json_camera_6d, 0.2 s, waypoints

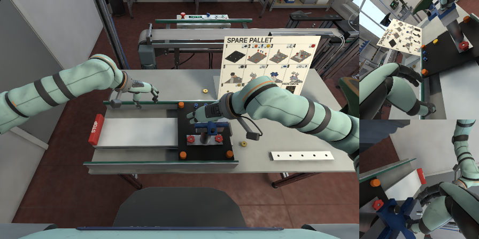R 68 0 499, -3 14 99, -100 6 -4, 35, tips 12 16 104, 20 65 105, 6 64 105. L -120 -62 589, 0 54 84, -87 42 -27, 46, tips 13 -10 105, 20 -68 106, 5 -69 105. Base. Head 0 54. Camera 655, 0 -54 -84
{"right": {"position": [0.068, 0.000, 0.499], "rotation": [0.064, 0.988, -0.143, -0.997, 0.058, -0.040], "gripper": 0.035, "thumb": [0.012, 0.016, 0.104], "index": [0.020, 0.065, 0.105], "middle": [0.006, 0.064, 0.105]}, "left": {"position": [-0.120, -0.062, 0.589], "rotation": [0.498, 0.730, -0.468, -0.867, 0.419, -0.269], "gripper": 0.046, "thumb": [0.013, -0.010, 0.105], "index": [0.020, -0.068, 0.106], "middle": [0.005, -0.069, 0.105]}, "base": [0.000, 0.000, 0.000], "head": [0.001, 0.948]}

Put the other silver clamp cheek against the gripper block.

{"right": {"position": [0.068, 0.000, 0.500], "rotation": [0.065, 0.988, -0.143, -0.997, 0.060, -0.040], "gripper": 0.020, "thumb": [0.014, 0.030, 0.102], "index": [0.019, 0.060, 0.105], "middle": [0.005, 0.055, 0.103]}, "left": {"position": [-0.120, -0.062, 0.590], "rotation": [0.498, 0.730, -0.467, -0.867, 0.419, -0.269], "gripper": 0.046, "thumb": [0.013, -0.010, 0.105], "index": [0.020, -0.069, 0.106], "middle": [0.005, -0.069, 0.105]}, "base": [0.000, 0.000, 0.000], "head": [0.001, 0.948]}
